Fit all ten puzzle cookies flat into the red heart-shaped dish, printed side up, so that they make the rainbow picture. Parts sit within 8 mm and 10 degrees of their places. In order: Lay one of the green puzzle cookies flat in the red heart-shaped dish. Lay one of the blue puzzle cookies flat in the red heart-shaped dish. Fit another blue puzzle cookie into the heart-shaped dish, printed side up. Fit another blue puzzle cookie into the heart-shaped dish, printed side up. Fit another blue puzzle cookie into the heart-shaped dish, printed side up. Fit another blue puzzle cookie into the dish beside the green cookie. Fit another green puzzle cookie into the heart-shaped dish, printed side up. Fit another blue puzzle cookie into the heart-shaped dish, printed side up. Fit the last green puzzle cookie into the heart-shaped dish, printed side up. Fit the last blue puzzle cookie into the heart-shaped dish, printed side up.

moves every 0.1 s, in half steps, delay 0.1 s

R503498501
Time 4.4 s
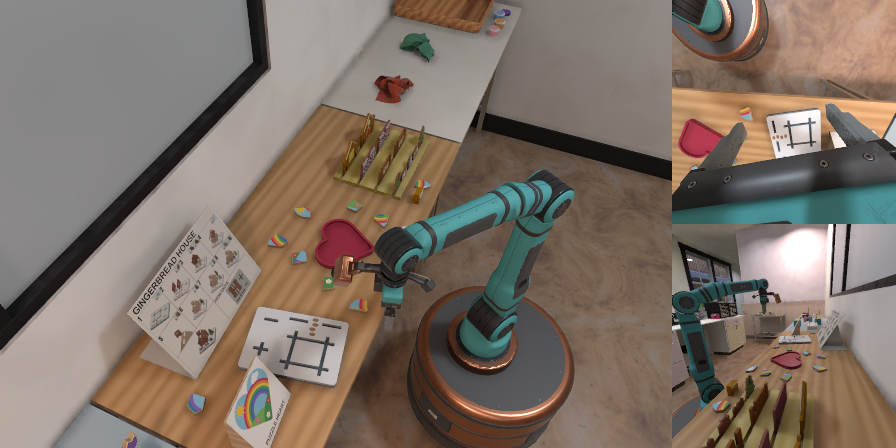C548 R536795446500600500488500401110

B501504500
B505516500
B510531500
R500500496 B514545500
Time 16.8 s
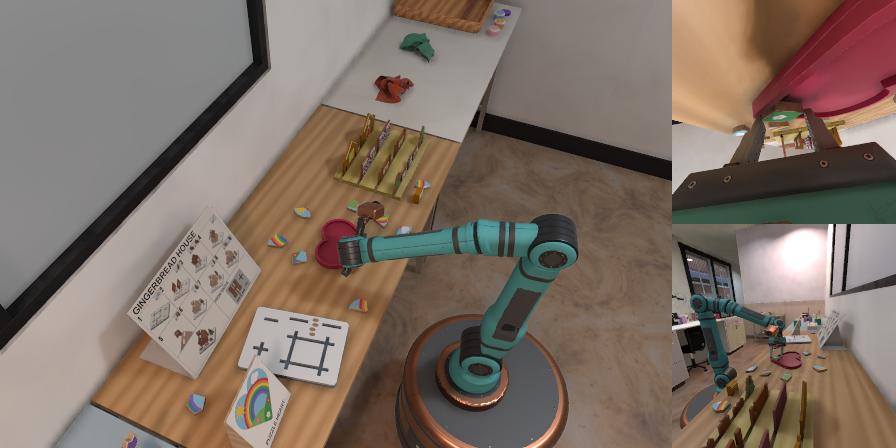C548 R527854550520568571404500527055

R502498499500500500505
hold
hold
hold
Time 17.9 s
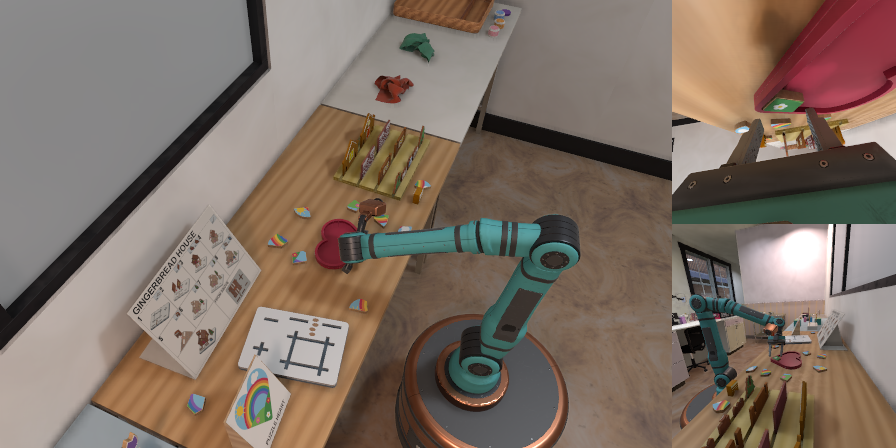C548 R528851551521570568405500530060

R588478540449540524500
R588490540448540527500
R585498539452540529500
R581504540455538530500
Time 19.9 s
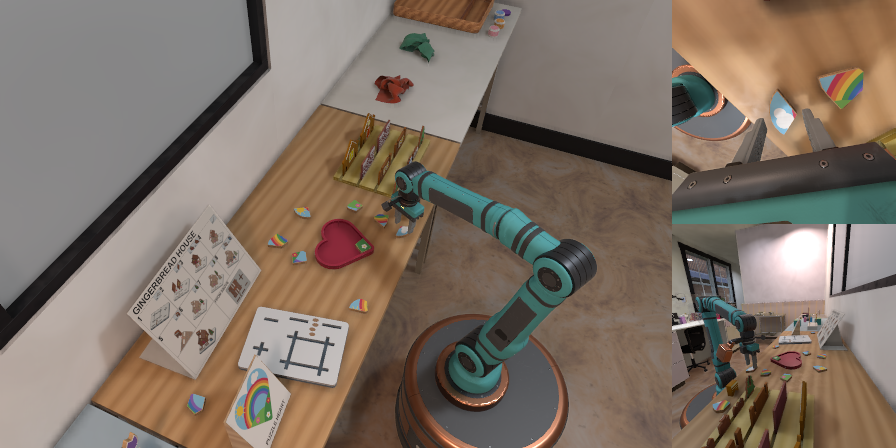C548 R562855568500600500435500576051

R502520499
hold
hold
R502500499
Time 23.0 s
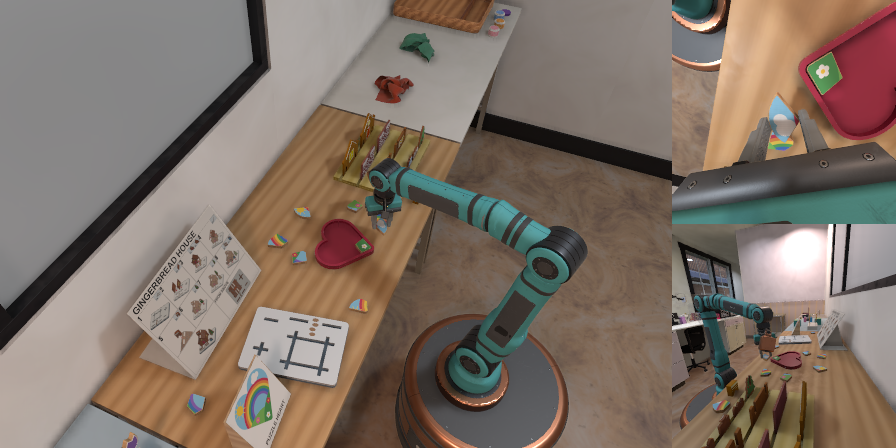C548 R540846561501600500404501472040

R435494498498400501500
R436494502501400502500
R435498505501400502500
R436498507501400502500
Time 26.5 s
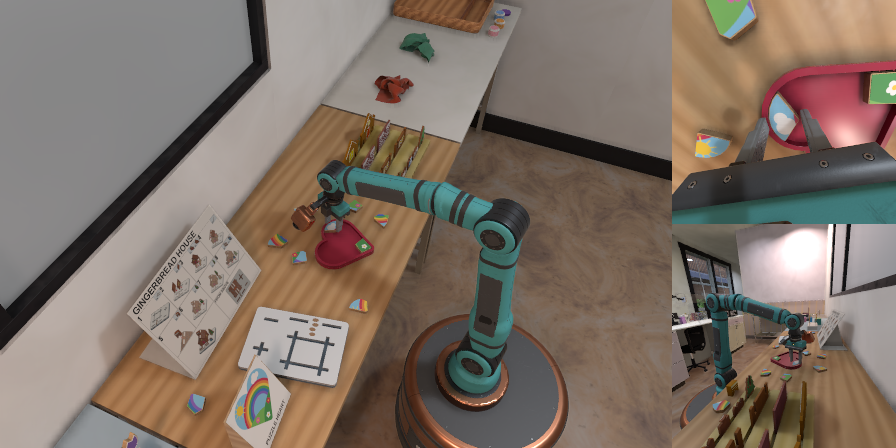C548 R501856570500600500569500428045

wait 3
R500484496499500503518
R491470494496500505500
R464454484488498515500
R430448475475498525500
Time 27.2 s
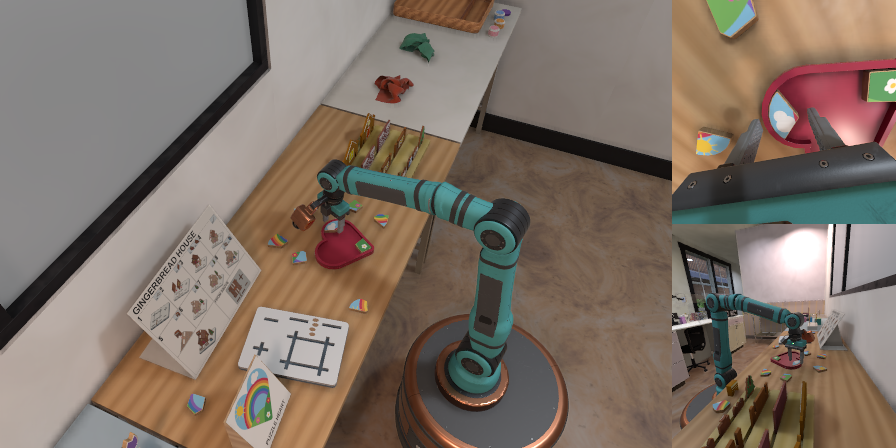C548 R500854569499600499569500428063

R392452461461496540500
R365460452450494549500
R347472446443494556500
R343482444441494557500
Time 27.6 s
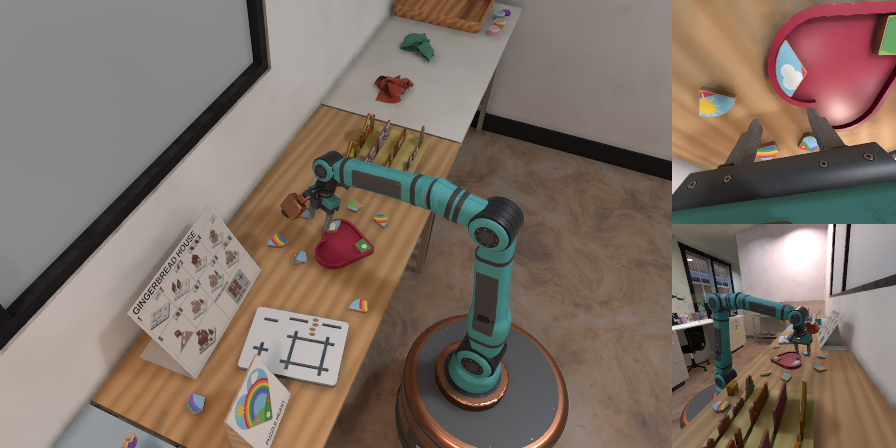C548 R485847564481596481571500429063

R354494449445494555500
R374502455450496549500
R407510468464496536500
R440514478475498525500
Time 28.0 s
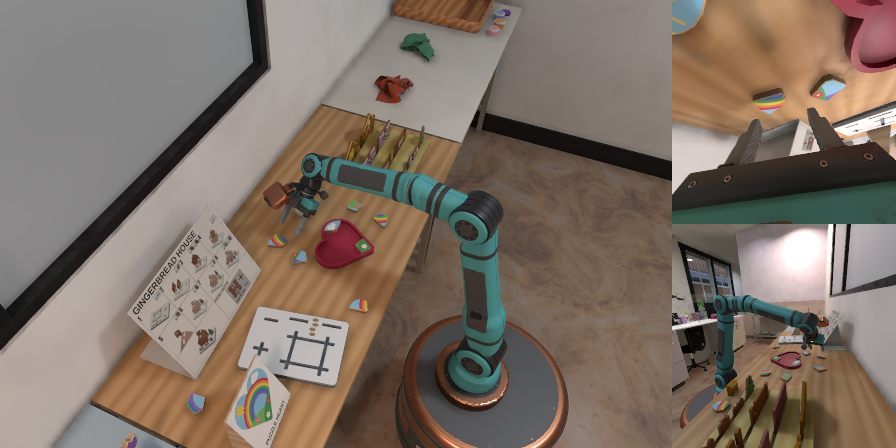C548 R461846556456576452574500432063

R469510488
hold
hold
R501498497498500501500
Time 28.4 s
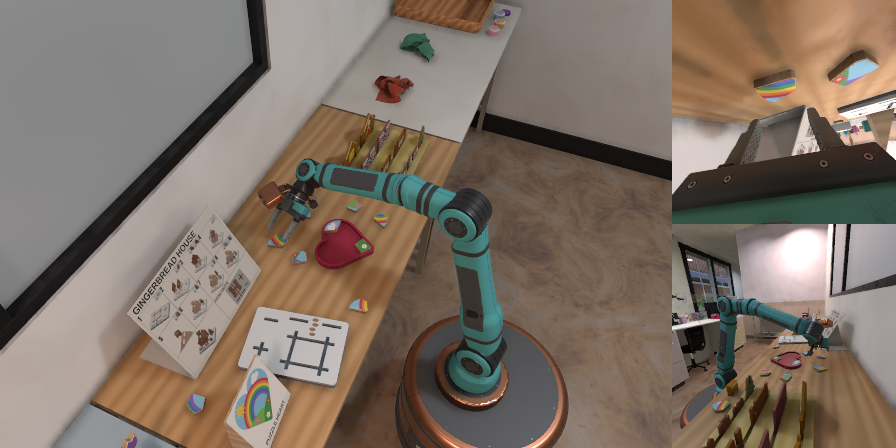C548 R453848553449566444574500433063

hold
hold
hold
R502504499
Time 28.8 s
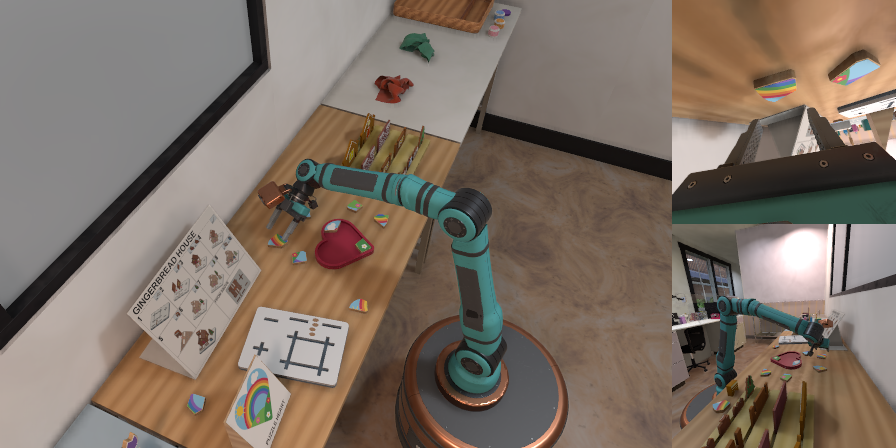C548 R453848553449565444574500433063

R502512499500502500500
R501526497
R501534497
R501536497
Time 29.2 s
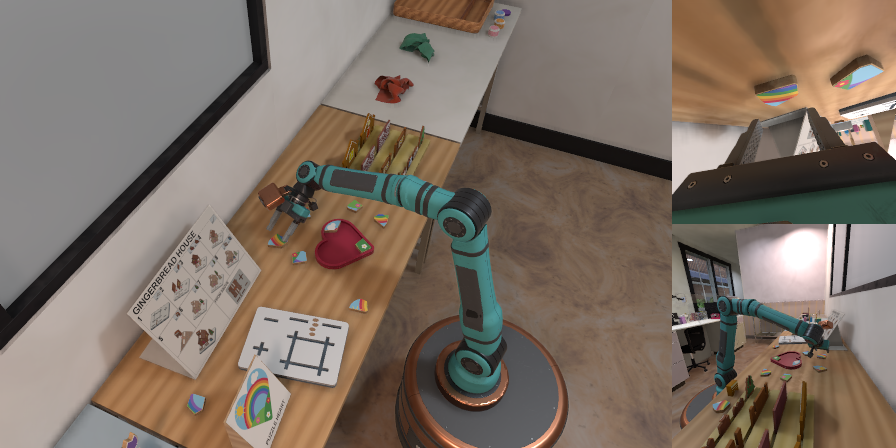C548 R453851553449565444574500432063

R502532499
R502522499
R502514499
hold
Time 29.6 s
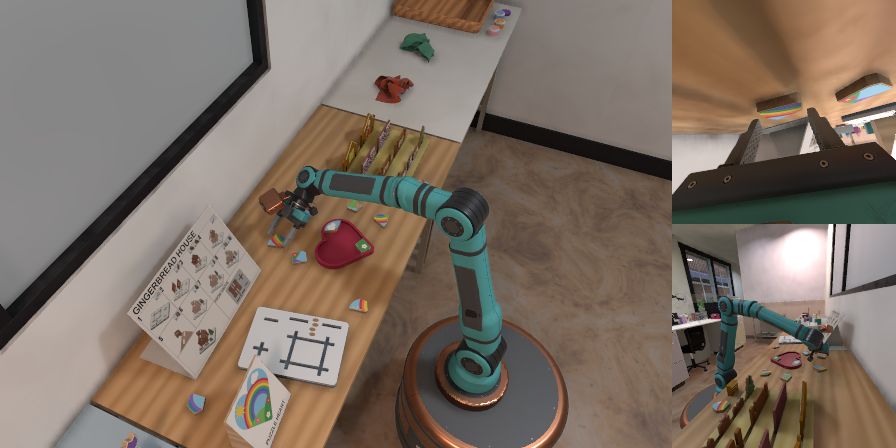C548 R453856553449565444574500432063

hold
hold
R502498496
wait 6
R502496499500500500492
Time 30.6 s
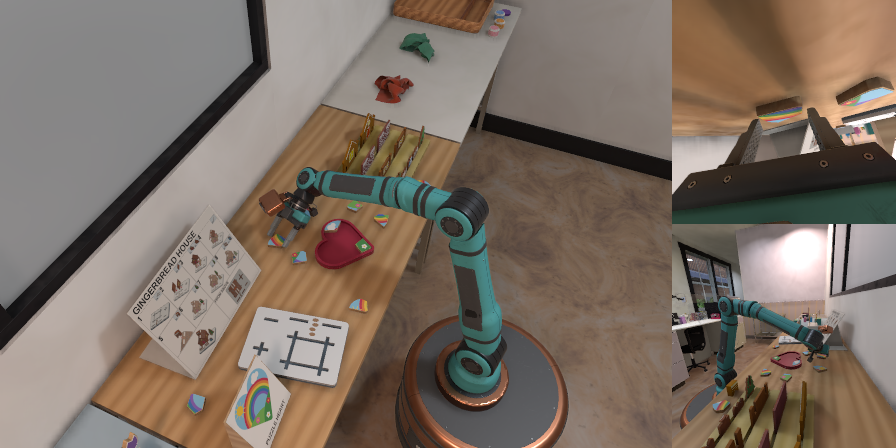C548 R453857553449565444574500432063

hold
hold
hold
R502498496
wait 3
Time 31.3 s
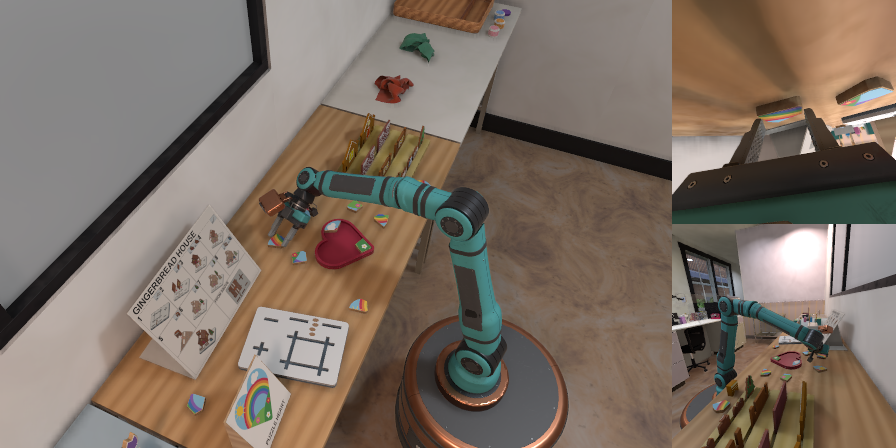C548 R453857553449565444574500432055

R502496499500500500497
hold
hold
hold
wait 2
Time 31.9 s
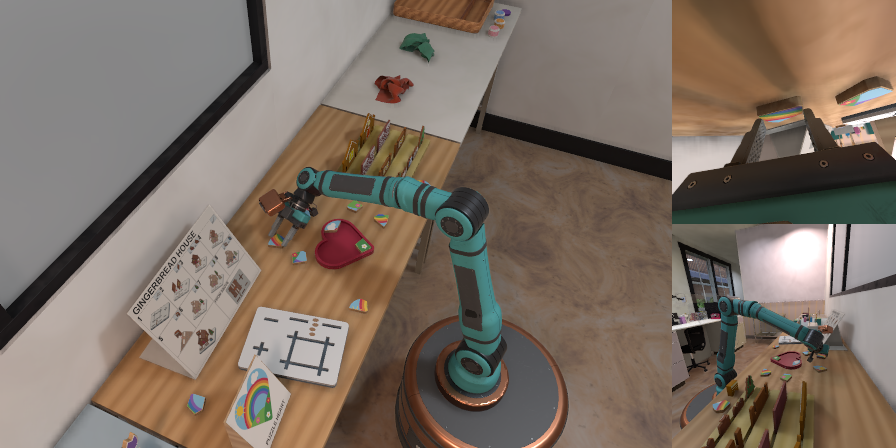C548 R453857553449565444574500432053

R504482500501506502500
R513464502501514502500
R535444507500534500500
R559434513500558500500
R584438519500580500500
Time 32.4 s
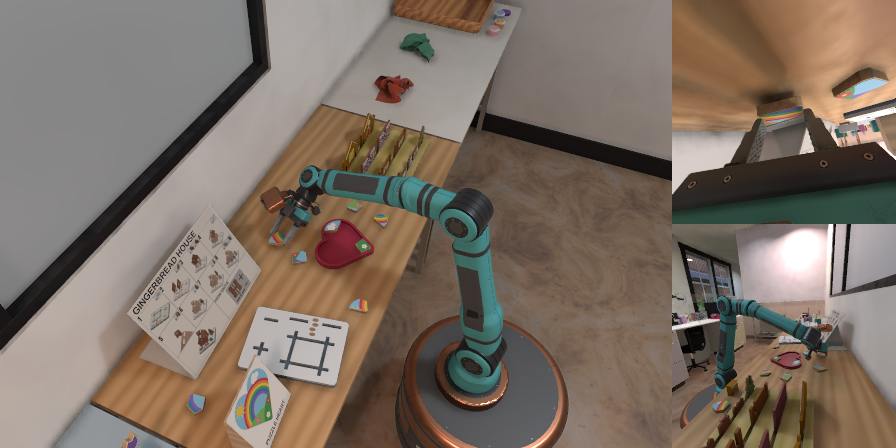C548 R454853554445565448569500427053

R599450524502596499500
R608466527502602499500
R610478531502604499500
R604486528503594501500
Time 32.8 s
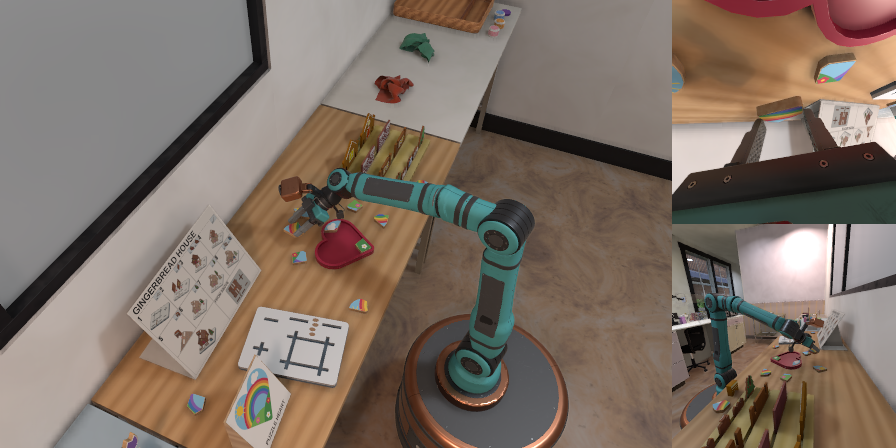C548 R469844557427566480526499404053

R595492524503584501500
R583496520503572501500
R572498517503562501500
R563500515503554501500
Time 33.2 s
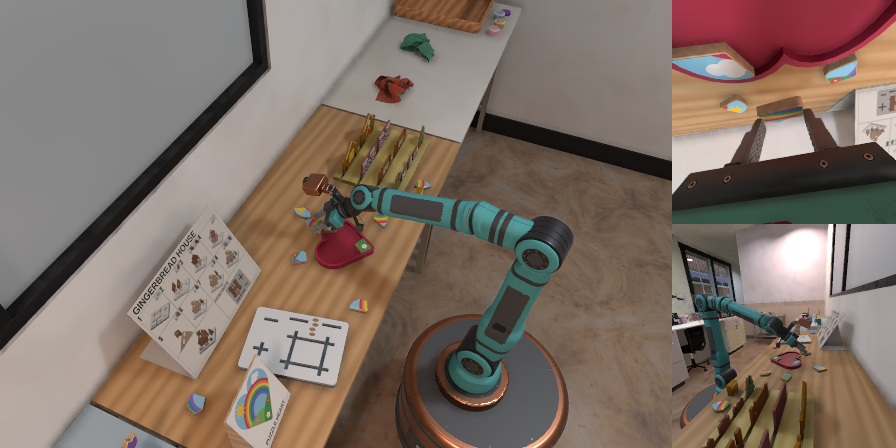C548 R485843562427566517477499403053

R558502514500550500500
R557504512500548500500
R557504512500548500500
R558506511502548499500
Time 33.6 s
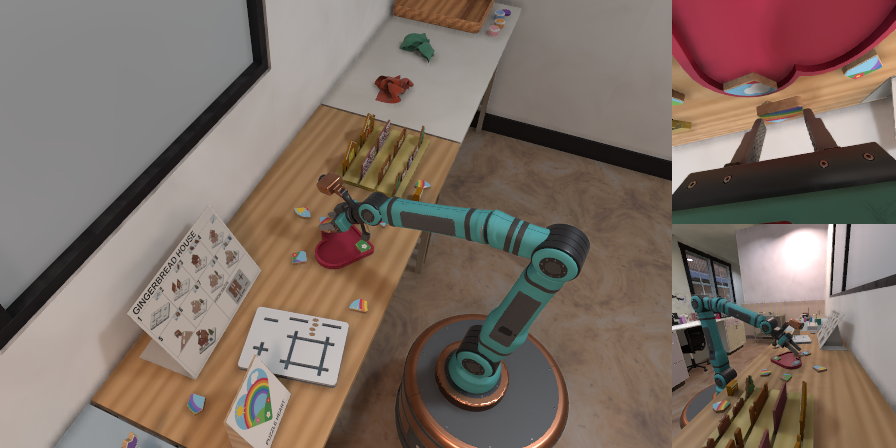C548 R495844564435566538449499414053

R562510513502550499500
R562516513502550499500
R557520512501544502500
R543522509501534502500
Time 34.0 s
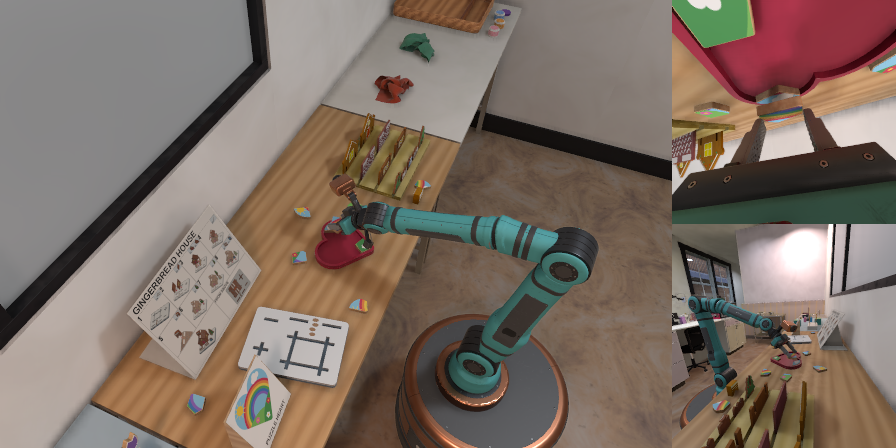C548 R504846566448566554428500431053

R526518505
R513510502502510499500
hold
R502500499
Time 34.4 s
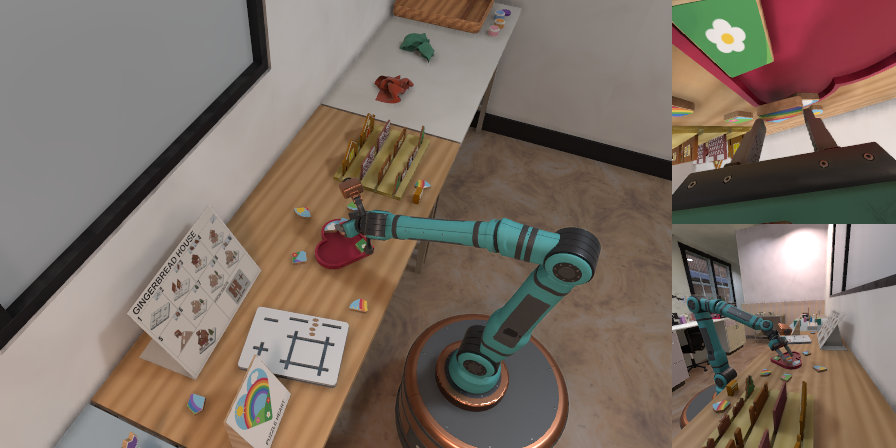C548 R510849567456565562418499443053

hold
hold
R503502501
R503506501500502500500
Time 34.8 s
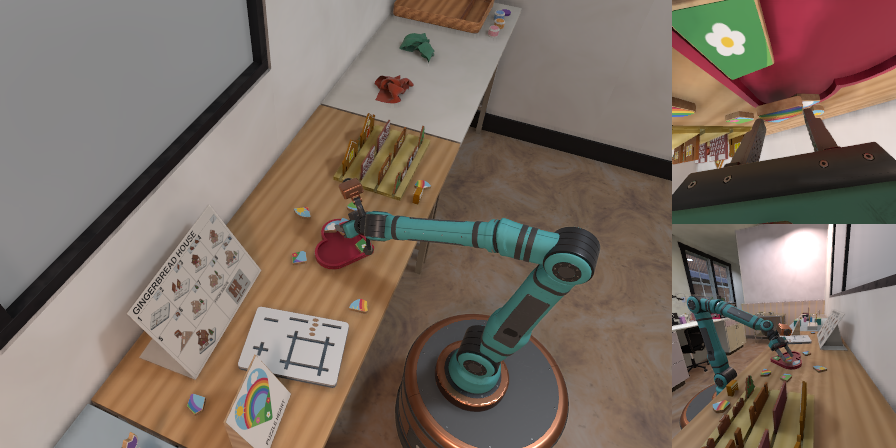C548 R510850567457565562418500443053

R503510501
R502512499
R502512499
R502510499
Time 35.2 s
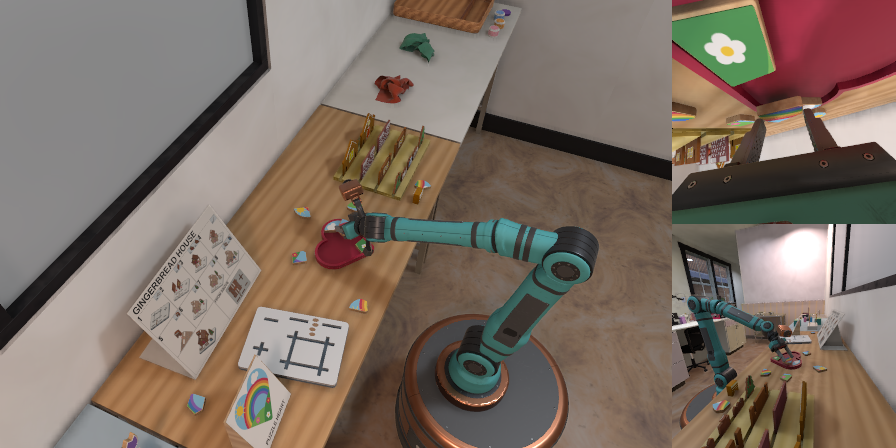C548 R510852568457565563417500444053

R503510501
R504510502
hold
hold
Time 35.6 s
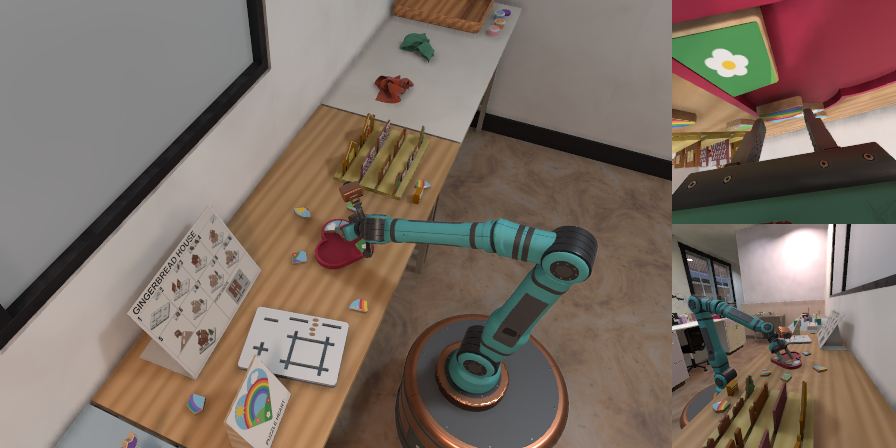C548 R510854568457565563417500444053

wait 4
R501498502
hold
hold
hold
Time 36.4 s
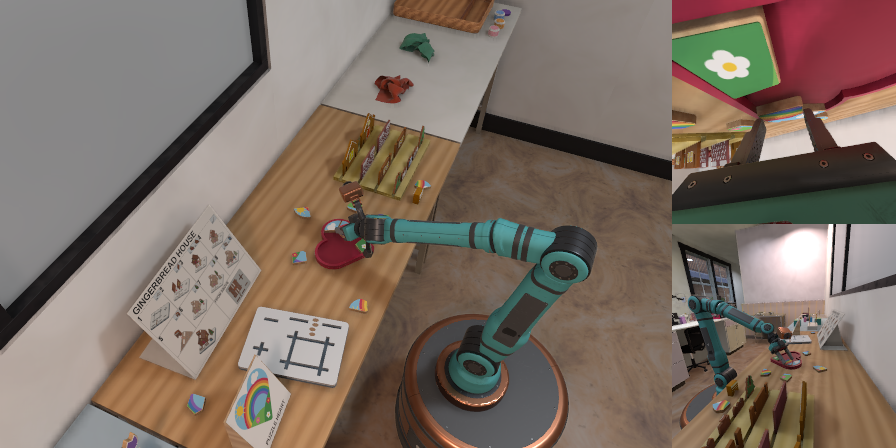C548 R510854568457565563417500444053

hold
R502498499500500500505
hold
hold
hold
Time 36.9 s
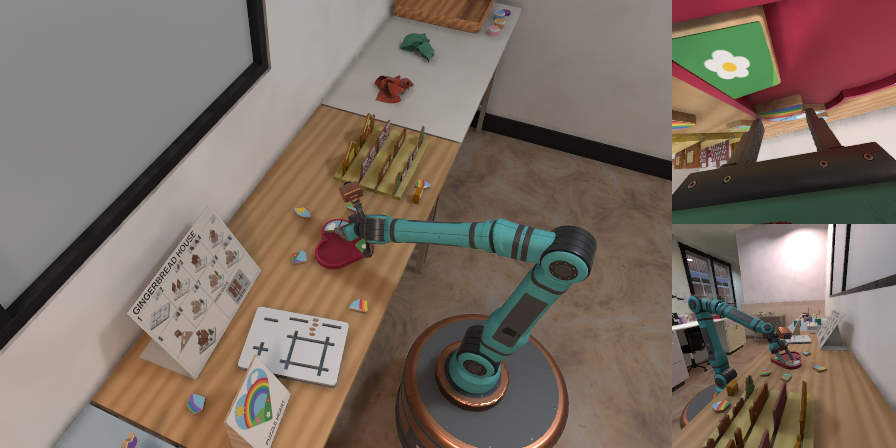C548 R510854568457565563417500444058

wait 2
R497482502500498500500
R486464508500496500500
R456448527500488500500
R423446547498480501500
R387456567498470501500
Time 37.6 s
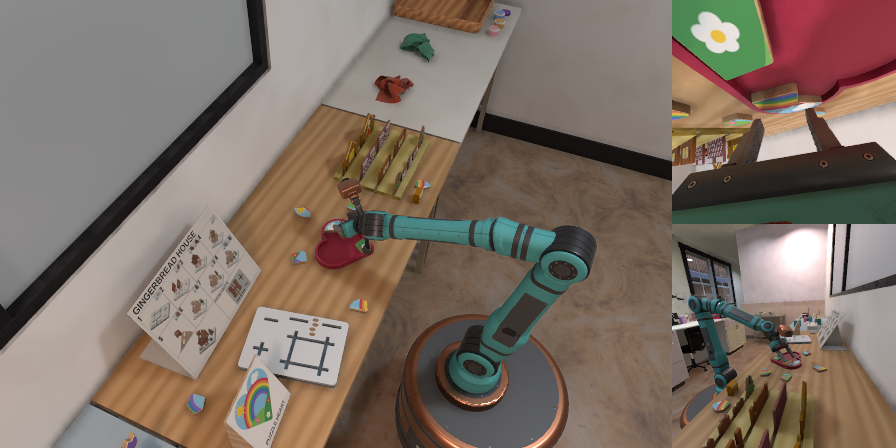C548 R508850569456565562419500442058

R364472581500464500500
R362490585501464502500
R371504580501466502500
R403516560502474503500
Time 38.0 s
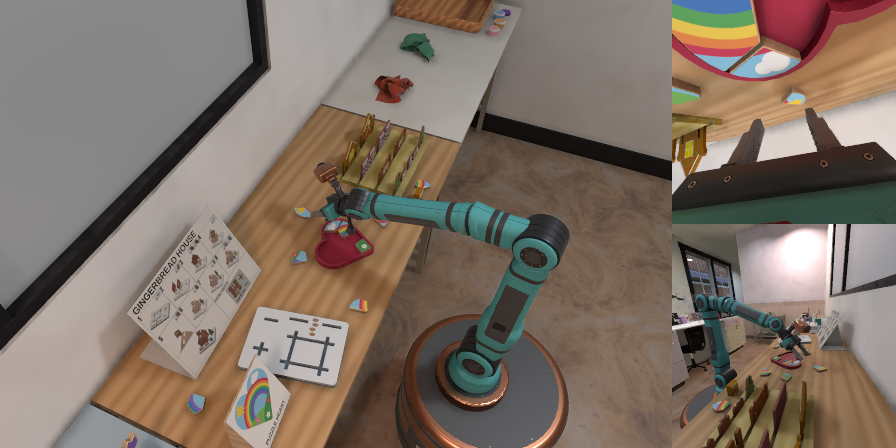C548 R487845582446566552431500428058

R435520540502482503500
R468516520501490502500
hold
hold
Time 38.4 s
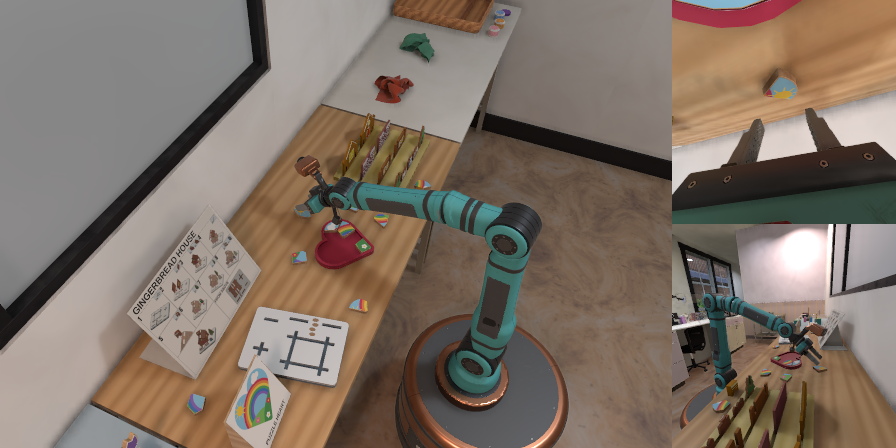C548 R474848590440566545440500420058

hold
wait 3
R501496497
R500496496
hold
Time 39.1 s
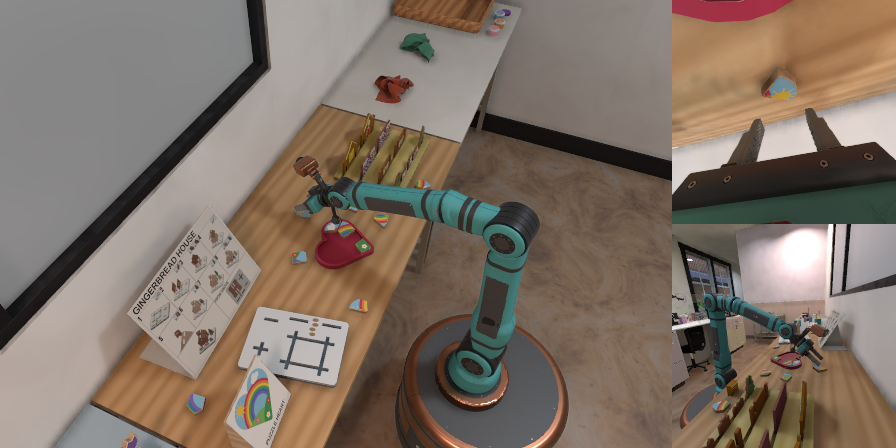C548 R473848590439566545440500420058

hold
hold
R503504498501500502503
R503514498
R502526499
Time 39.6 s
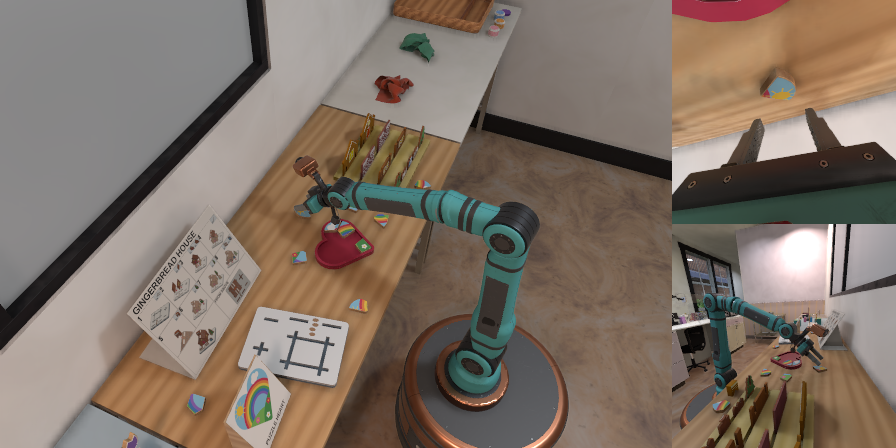C548 R473849590439566545441500420061

R502534499
R502534499
R502530499
R502522499
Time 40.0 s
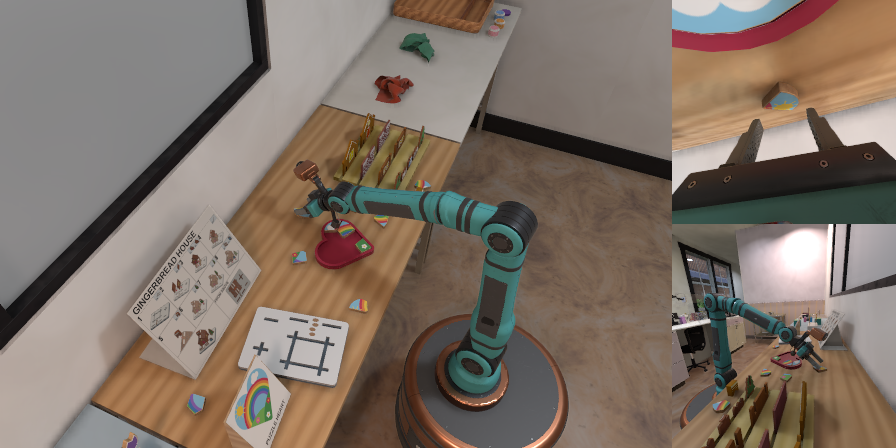C548 R473854590439565545441500420061

R502514499
hold
hold
R501498497
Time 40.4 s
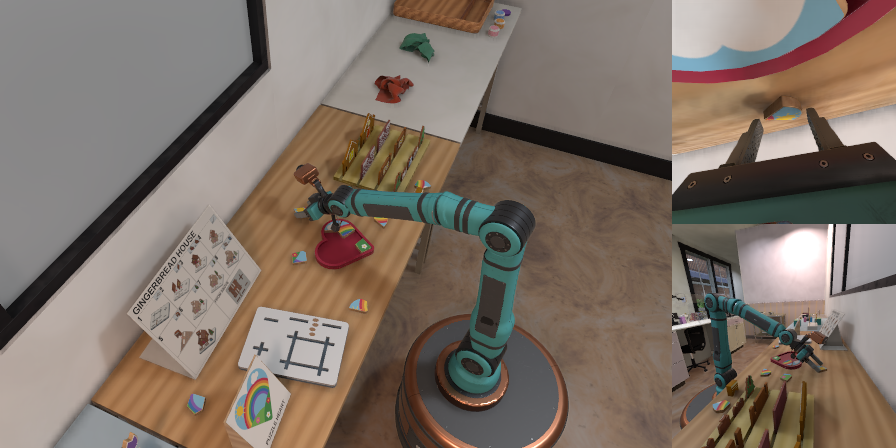C548 R473857590439565545440500420061

R501498497
hold
hold
R502498499500500500491
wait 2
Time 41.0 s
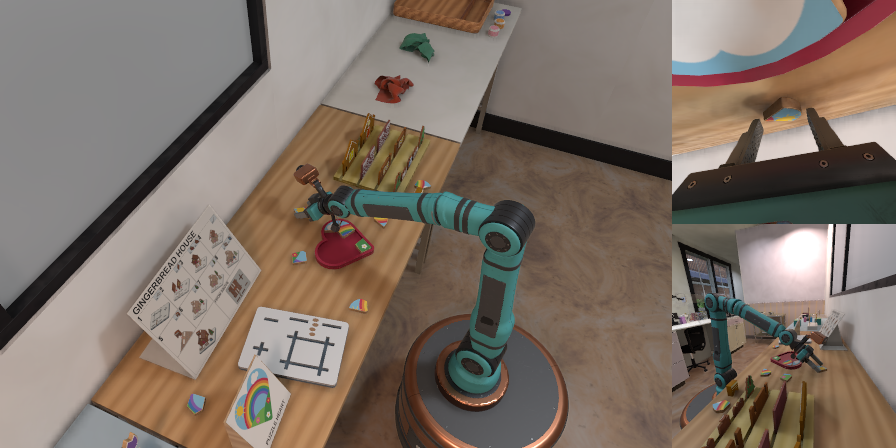C548 R473857590439565545440500420060

hold
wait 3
R503496498500500500497
hold
hold
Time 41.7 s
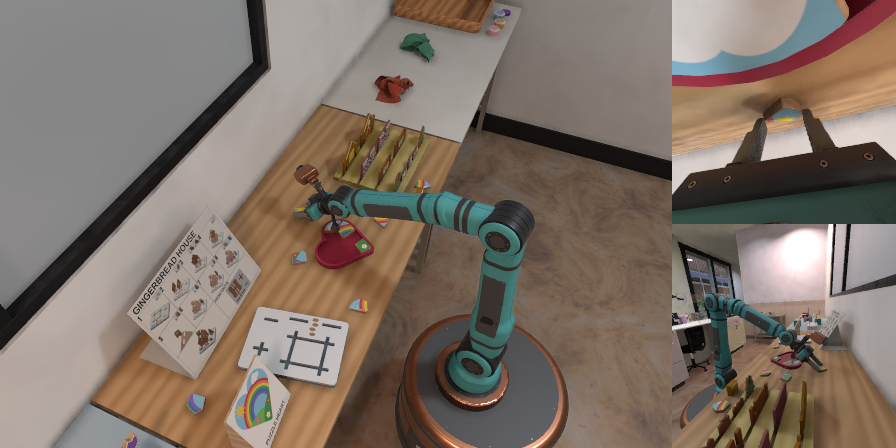C548 R473857590439565545440500420050

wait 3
R502484496
R505468490
R513448468500504500500
R525436445500508500500
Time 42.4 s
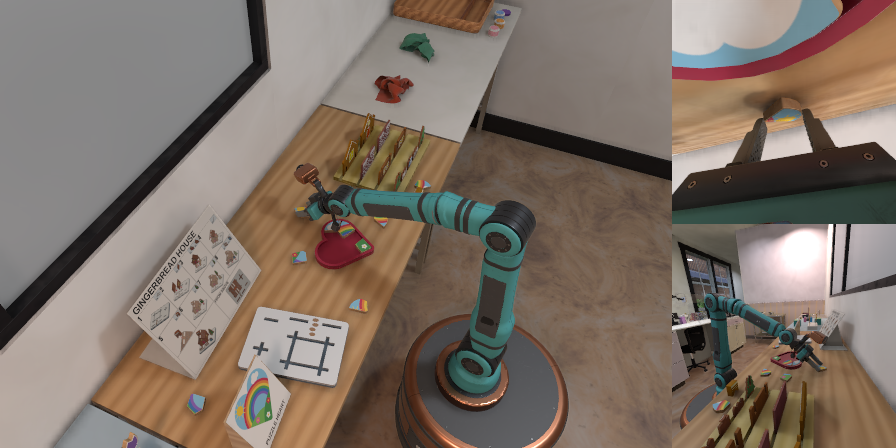C548 R473856590439565545440500420050

R539436410500514500500
R552444386500516500500
R559460367500520500500
R562476361500520500500
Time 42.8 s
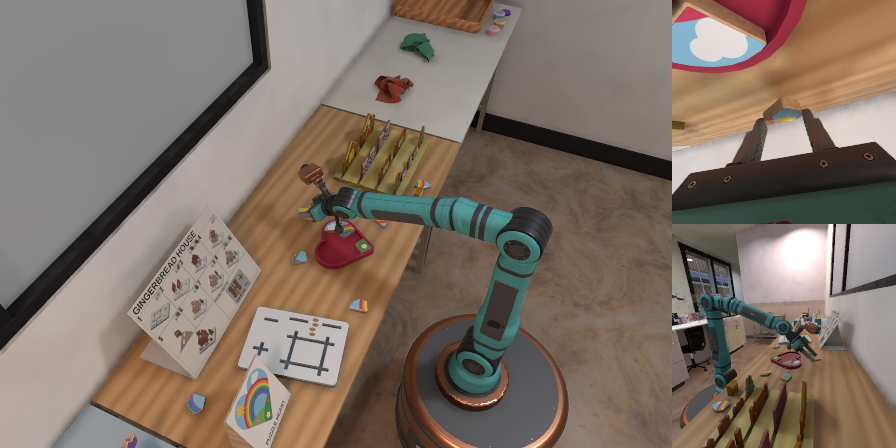C548 R478846578442566548436499423050

R564490360500522500500
R562502361500522500500
R558516373500520500500
R550526390500516500500
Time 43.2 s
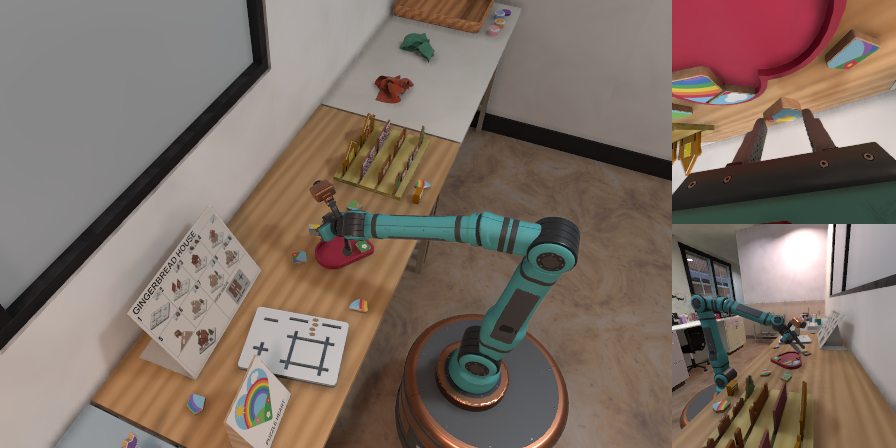C548 R489844555448565555427500432050

R536532421499510498500
R523532450499506498500
R510524475
R505512490
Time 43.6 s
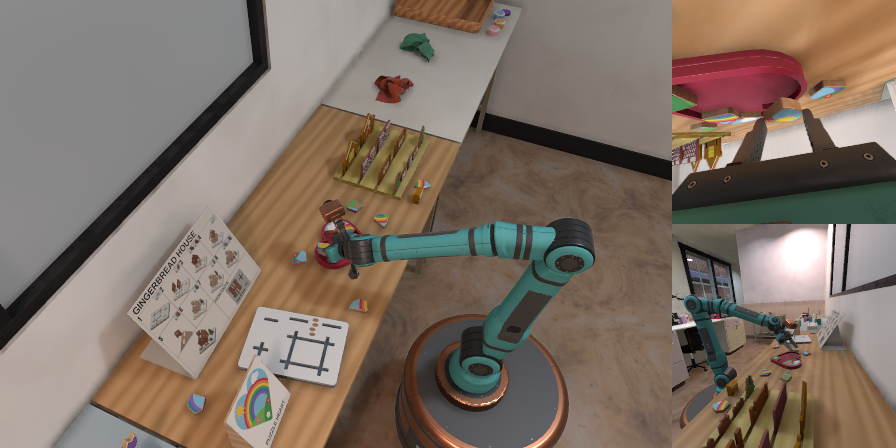C548 R495848540453565559422500437050

hold
hold
hold
hold
hold
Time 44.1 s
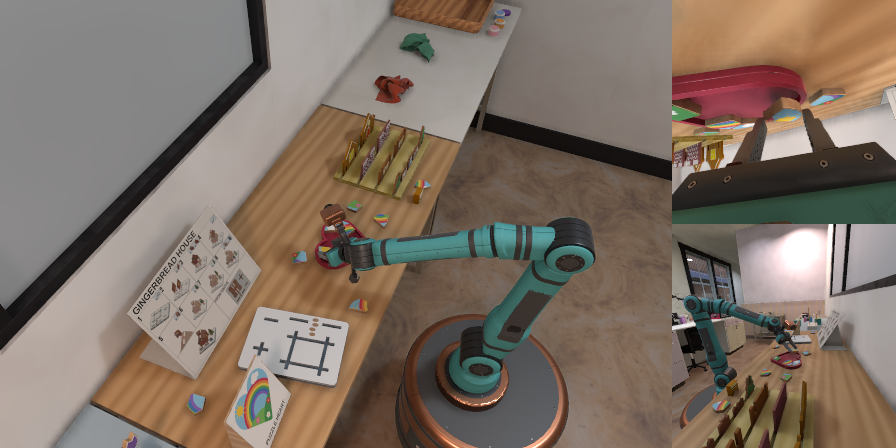C548 R496850539453566559422500438050

hold
R501498502
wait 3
R502502499
R500508500
R500512500
R500512500
